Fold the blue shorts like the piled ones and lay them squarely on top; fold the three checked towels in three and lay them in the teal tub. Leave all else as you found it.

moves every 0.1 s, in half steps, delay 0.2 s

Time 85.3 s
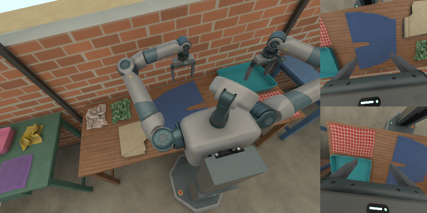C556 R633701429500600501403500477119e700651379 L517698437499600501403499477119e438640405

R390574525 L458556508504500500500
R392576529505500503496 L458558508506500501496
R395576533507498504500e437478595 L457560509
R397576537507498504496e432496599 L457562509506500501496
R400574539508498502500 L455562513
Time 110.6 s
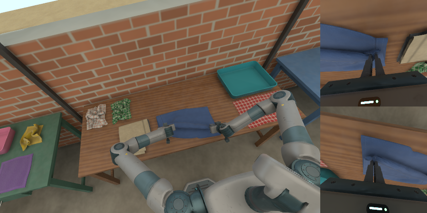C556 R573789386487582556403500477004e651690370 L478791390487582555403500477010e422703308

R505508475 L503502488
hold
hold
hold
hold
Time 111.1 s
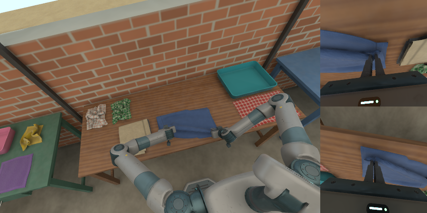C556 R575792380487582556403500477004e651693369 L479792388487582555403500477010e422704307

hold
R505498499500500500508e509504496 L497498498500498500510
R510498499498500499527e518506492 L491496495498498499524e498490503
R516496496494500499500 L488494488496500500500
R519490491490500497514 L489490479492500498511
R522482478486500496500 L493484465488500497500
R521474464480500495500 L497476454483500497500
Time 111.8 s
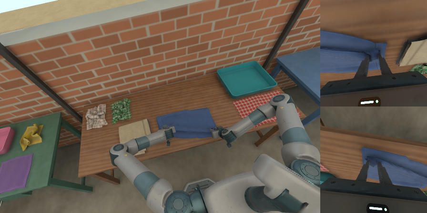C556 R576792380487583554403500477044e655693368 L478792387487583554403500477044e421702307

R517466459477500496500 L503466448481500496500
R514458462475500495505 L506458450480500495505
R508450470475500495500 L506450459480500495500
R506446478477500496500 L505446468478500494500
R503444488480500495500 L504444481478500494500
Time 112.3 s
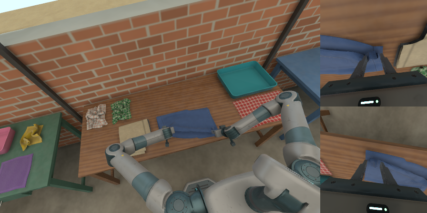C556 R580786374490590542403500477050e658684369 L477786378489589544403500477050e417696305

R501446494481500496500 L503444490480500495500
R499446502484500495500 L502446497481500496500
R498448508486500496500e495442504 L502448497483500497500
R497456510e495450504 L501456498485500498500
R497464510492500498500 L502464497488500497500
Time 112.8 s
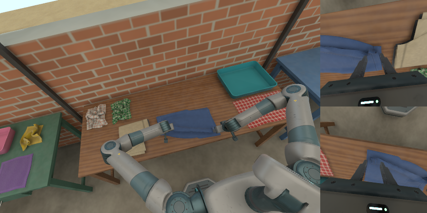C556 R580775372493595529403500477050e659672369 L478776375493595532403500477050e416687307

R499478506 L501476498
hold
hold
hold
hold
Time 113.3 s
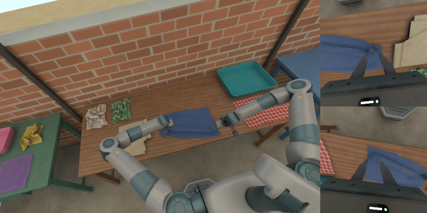C556 R580770374494597525403500477050e658667370 L478770375494597525403500477050e416683308

hold
hold
R501500498 L498500499
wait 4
R491500507497502501503 L512498507497504501504
R481500517496506500510 L524500519496506500510
R467504529491512499500 L541502533491512499500
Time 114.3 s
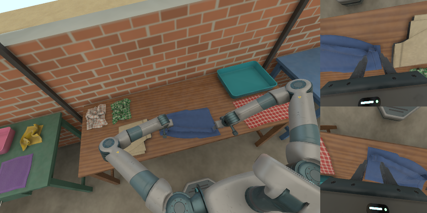C556 R580770374494597525403500477050e658667370 L478770376494597525403500477053e417683309

R457506537488516500507 L550506546487516499508
R451512543484518500500 L558512551484520500500
R447516546484520500508 L561518555484520500507
R450522545484522500500 L562524553484522500500
R454526542484522500508 L561528550485522498508
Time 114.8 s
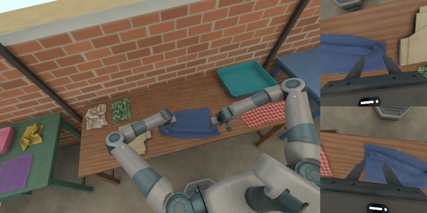C556 R572772381497598518401499486075e649667373 L486772383496598518401499486075e427684320

R460532539484522500500 L556532547483522497500
R465536535484522500507 L552534545485522498507
R469540533484522500500 L548536540484522500500
R475544530484520500500 L546540536484520500500
R479550527488514500500 L542550534488514500500
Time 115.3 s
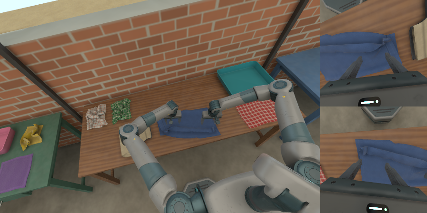C556 R564778390499600506400499501090e639673376 L497778394500600506400499502090e443688332

R485558526e461544503 L537558531
R489564519e464542502 L530564525
R496566511e470546499 L520566514
R496556502e478538498 L511556504
R500544496e486536496 L508546495
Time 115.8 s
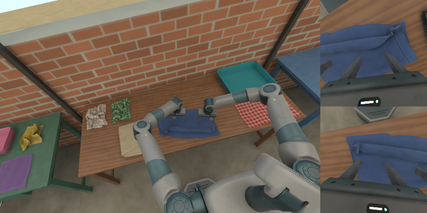C556 R560790395500600499400500509090e631681376 L505790401500600499400500510090e456696337

R501528494e492522498 L501528494
L501514494
hold
hold
hold
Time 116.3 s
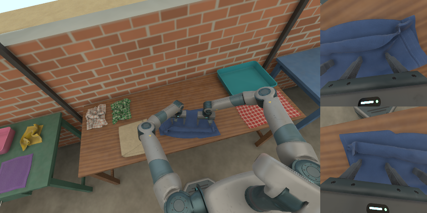C556 R560798395500600500400500509090e630685376 L506797401500600499400500509090e458699337

hold
hold
R499496497 L499496497
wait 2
R501496491 L499496490
R501496482 L500498481
R506498471 L499498469
R508498463 L498498460
R509498457 L499498451
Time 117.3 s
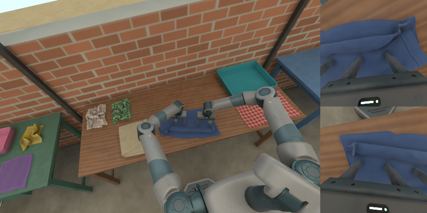C556 R560797393500600500400500509090e631685376 L506797399500600500400500510090e457699336

R510498452 L498498448
R510498448 L499498446
R511498446 L500498444
R511498446 L499498443
R511498446 L499498443
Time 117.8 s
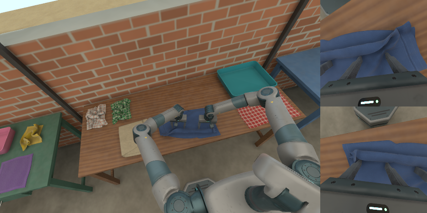C556 R562797384500600500400500509090e634685375 L506797389500600500400500509090e450699333

R512498444 L498498441
R510498443 L501496440
R510496448 L499494443
R509492454 L500492449
R507486465 L498488457e480490491
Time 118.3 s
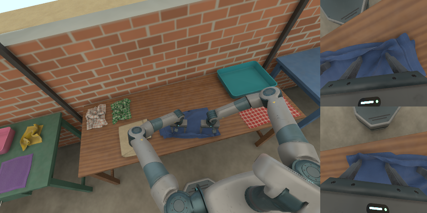C556 R564797374500600500400500509090e637685375 L506797379500600500400500509090e443698329

R506478474 L497480466
R504466481e501478503 L497466473
R504456486 L495456476
R503448488 L495446481
R501444491 L496444484
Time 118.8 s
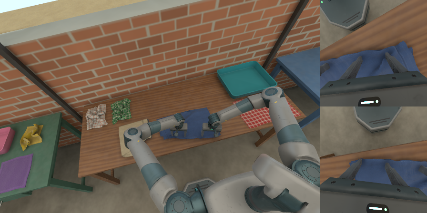C556 R565793368500600500400500509090e639682375 L506793371500600500400500509090e439695327

R500448493 L497448489
R500456496 L499456495
L499472497
R501486498
hold
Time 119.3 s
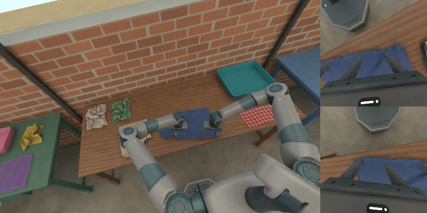C556 R566784367500600500400500509090e641676375 L505784369500600500400500509090e436690327

hold
hold
L496494502500494500500
L493492508500486500497
L488488516500476500500
L484488523500466500500
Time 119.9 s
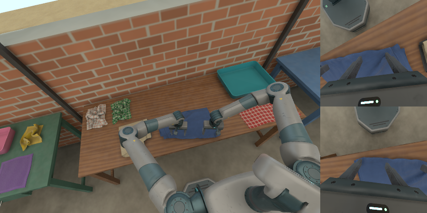C556 R566783367500600500400500509090e641676375 L505782369500600500400500508089e436689327

L481486528502460501500
L481486533502456501496
L480486534502454501500
L479486536500452500500
L479488536500452500500
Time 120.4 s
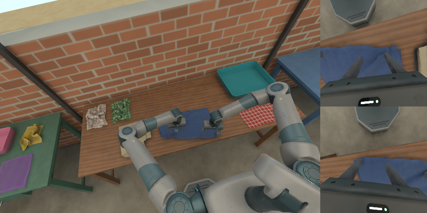C556 R566783367500600500400500509090e641676375 L501780375500600500401500483083e436689326

L480490534500452500496
L479492536503452499500
L480494534503452499500
L479494536500452500500
L480494537500452500496
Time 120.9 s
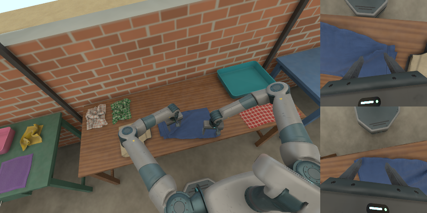C556 R566783367500600500400500509090e641676375 L497778382500600500413500451079e436689327

L482494538500454500500
L480496537502454501500
L480498537502452501500
L480498537502452501496
L483498536500452500500
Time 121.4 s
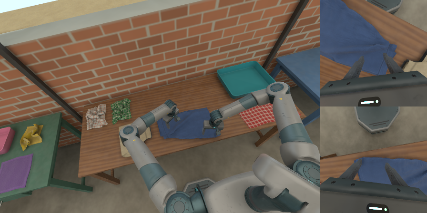C556 R566783367500600500400500509090e641676375 L493778390500600500434500425075e438689328

L482498538500452500500
L482498538500452500500
L480500542502452501495
L481504544502454501500
L480508549502454501500
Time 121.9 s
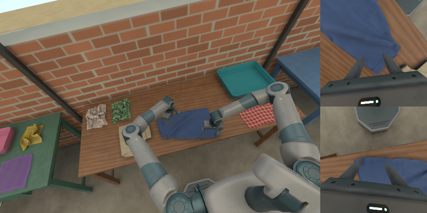C556 R566783367500600500400500509090e641676375 L489778398500600499463499407066e442690331

L479514551500452500500
L481520552502452501496
L481524547502452501500
L484528539502454501500
L488532528502456501500
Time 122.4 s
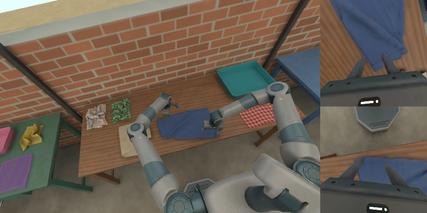C556 R566783367500600500400500509090e641676375 L485781409500600499495499400062e449693335

L492538518502460501500
L495550509
L498558503502486501500
L499560497
L501552498
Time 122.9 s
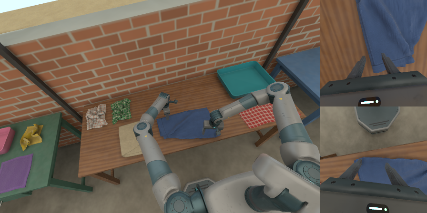C556 R566783367500600500400500509090e641676375 L482790414500600499523500403062e456698336

L501534498
hold
hold
hold
hold
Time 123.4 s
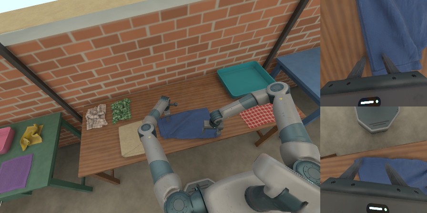C556 R566783367500600500400500509090e641676375 L482797414500600500523500403062e459702336

L499498497500500500493
L500498500500500500487
hold
L500496500500500500495
L500496500
L499496502501500498490
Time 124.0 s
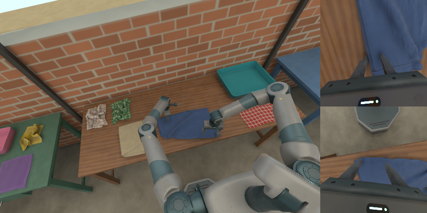C556 R566783367500600500400500509090e641676375 L482798415500600500523500403044e460702337

L499498502501500498494
L499498502500500500497
L500498500500500500494
L500496500500500500496
L498496499500500500493
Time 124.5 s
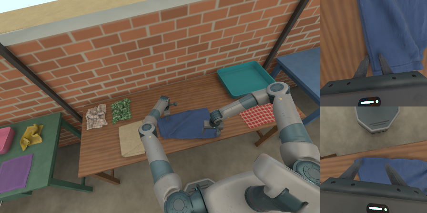C556 R566783367500600500400500509090e641676375 L482798415500600500523500403031e461702337

L497496501502500501490
L499498502502500501496
L499498502502500501497
L500498500500500500500
L500498500500500500492
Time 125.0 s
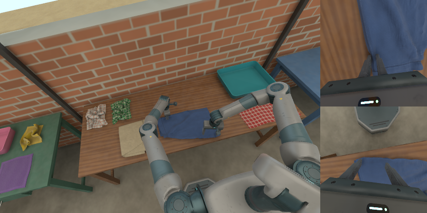C556 R566783367500600500400500509090e641676375 L482797416500600500523500403020e461702337

hold
L500498500500500500495
hold
L497498501
hold
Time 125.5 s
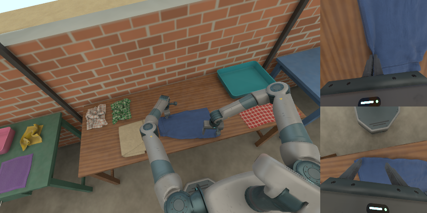C556 R566783367500600500400500509090e641676375 L482797417500600500523500403004e462702338

hold
hold
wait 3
L500498500
L499498502
L499498506
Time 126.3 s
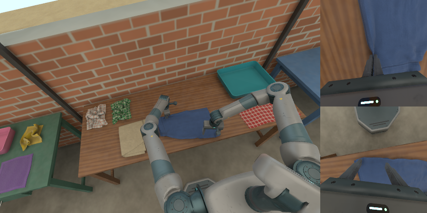C556 R566783367500600500400500509090e641676375 L482797417500600500523500403004e463702338

L497498510
L497496512
L496496514
L496496514
L496496511
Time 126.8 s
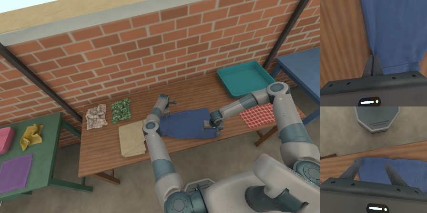C556 R566783367500600500400500509090e641676375 L481797420500600500523500403004e467702340

L497496510
L498496508
hold
hold
hold
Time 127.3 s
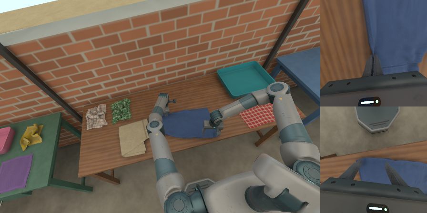C556 R566783367500600500400500509090e641676375 L481797422500600500523500403004e472702341

hold
L499496497500500500511
R497498498500500500497 L497496501500500500535
R492498498503500499500 L499490502
R481496496504498500497 L497480501500500500511
R462492489509496501500 L496448495502502501500
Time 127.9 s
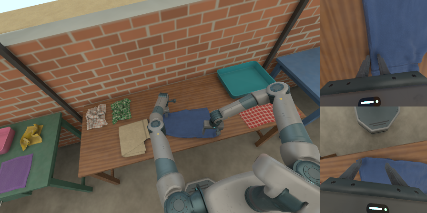C556 R566783367500600500400500509087e640676375 L480797423500600499523500403039e475702342

R442488484511492502500 L494422490502508501500
R431486480512490503500 L492418482500522500500
R428484481512490503495e427496510 L491432476499534497500
R431486483512490503500 L492452470498544499500
R435486485513490501500 L493462468500546500503
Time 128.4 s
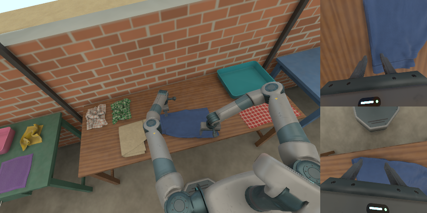C556 R556781365499600506400498505079e630676377 L480786422499600500517500401050e463695340

R436488483513490501500 L492470463500548500500
R436488483512490503495 L491474460500548500500
R436490483512490503500 L489476456498548499500
R434490482512490503497 L491478453498548499500
R434492482512490503500 L491484453498548499500
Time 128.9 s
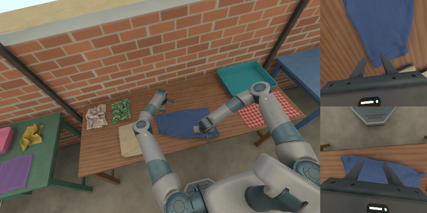C556 R543779362497599514400497498074e616676377 L478779416499600500484500401053e451691336

R431494483512492500500 L491488453498548499503
R430494482512492500500 L491492453500548500500
R426496479512492500495 L493494454500548500500
R423496480513490501500 L493496454502548501500
R420498478512490503500e413504481 L492498455502548501500
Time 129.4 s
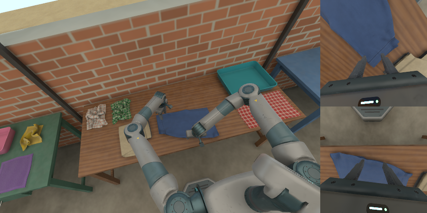C556 R529778358495597522400497491066e600677376 L476776407500600500452500412056e441689330

R417498479513492501500 L493498454502548501500
R417498476512492500495 L493498454502548501500
R414498477512492500500 L494496452502548501500
R412498476512492503500 L494496452501548503500
R410498475512492503500 L496496451502548504500
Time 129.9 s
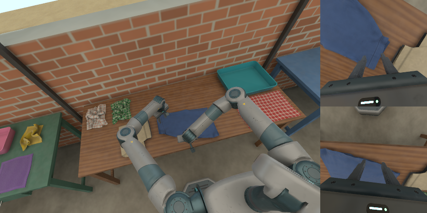C556 R512778354494595530401498485061e581678371 L474776398499600502425501433056e432688324

R410498475513492501496 L495498450502548504500
R412498476512492500500 L496498451502546501500
R415498478512492500500 L495498453502542501500
R428498481509494501500 L496498460502536501500
R445498483508494502500e457522470 L498498468502528501500e483492485
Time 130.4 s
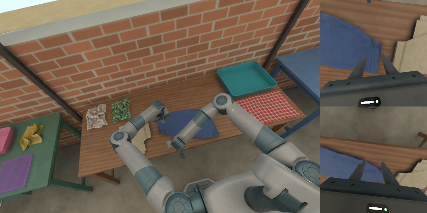C556 R494778349492592537402500480057e564680363 L472776389499600504408500462056e425687317

R467498490e478524482 L501498479
R485498494 L502496489500508500500
hold
hold
hold
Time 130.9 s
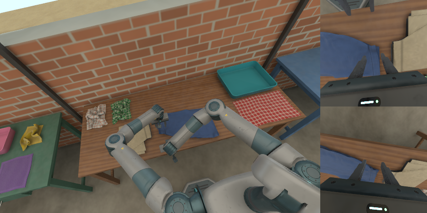C556 R484778347490591541403500477057e558683359 L472776384499600506403500477056e423686315

hold
hold
L504498500
R505498499
hold
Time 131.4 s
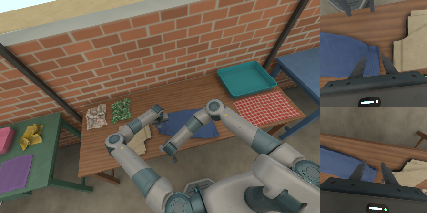C556 R484778347490591541403500476057e558683359 L471776384499600505403500477056e422686315

L504498498
hold
hold
B503500500
B511501500
B522502501
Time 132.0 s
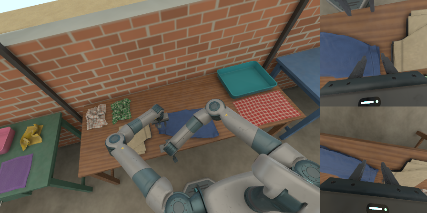C556 R485778347490591541403500476057e558683359 L472776384499600505403500477056e423686315

B533502502
B541502502
B547503502
B548504502
B546503502
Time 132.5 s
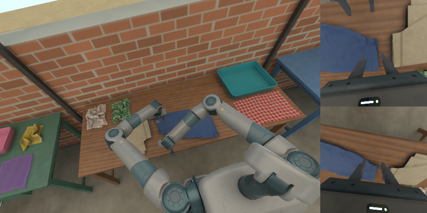C556 R479778363490591541403500476057e553683375 L466777400499600505403500476056e418686331

B540502502
L503494495 B532502501
B522502501
hold
hold
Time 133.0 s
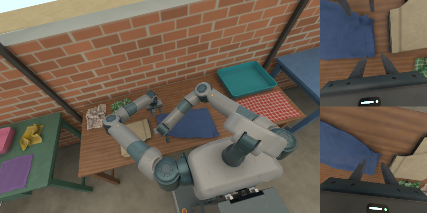C556 R473778380490591541403500476057e547683394 L460777417499600505403500476056e411686348

hold
hold
hold
hold
hold
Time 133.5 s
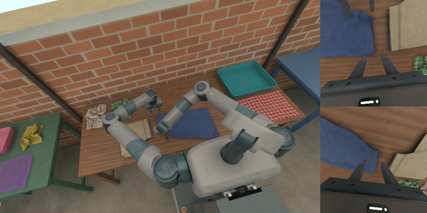C556 R473777380489591541403500475057e546683394 L460776417499600506403500475056e411686348

hold
hold
hold
hold
hold
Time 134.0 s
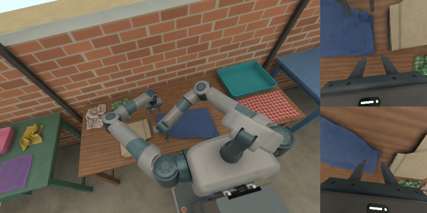C556 R473778381489591541403500475057e546683394 L459776418499600505403500475056e411686349

R502504501501500498497 L507504500
R501510503501500498496 L513512501501500498497
R501518505502500497500e495522492 L520522505500500496500
R499526509501502494497e494532490 L524530507501502494497
R501534510502502492500e492540486 L527538509502502492500
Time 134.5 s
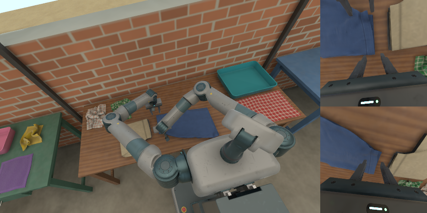C556 R472779382490591541403501475053e546684393 L460778418499600505403501475053e412687349

R501538510502502492500e493548484 L526544506502502492500
R501542505502502492500e494552483 L520546505502500492500
R501542503e499558483 L517546503
R500546500502500497500e504566481 L512550500502500497500
R501546498501500498497e506560482 L507550500501502498497
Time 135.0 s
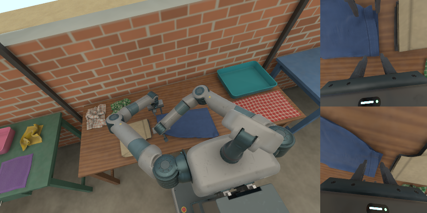C556 R472786384496590542403506477050e545693390 L465786420505600506403506476050e414693350

R503544499e505550484 L504550498501502498497
R503540499 L503546499
R503534499 L501538498
R501526498 L501530498
R501516498
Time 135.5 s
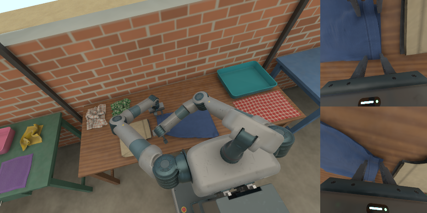C556 R472796384497590543403508477047e545702387 L466796420507600506403508477047e417698350

hold
hold
hold
R504506500498500499494 L504506498500500500494
R505506499498500499490 L505506499500498500490
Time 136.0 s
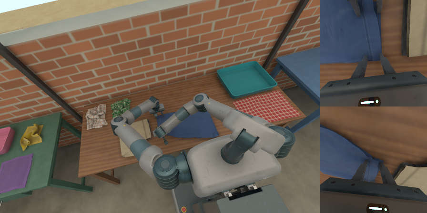C556 R472798384496590543403507477047e545703387 L466798420506600507403508477047e417699350

R509504501 L507506500
R511504502499500497494 L509506501500500500494
R511504502 L509506501
R511504502501500498495 L510504499500500500495
R511504502
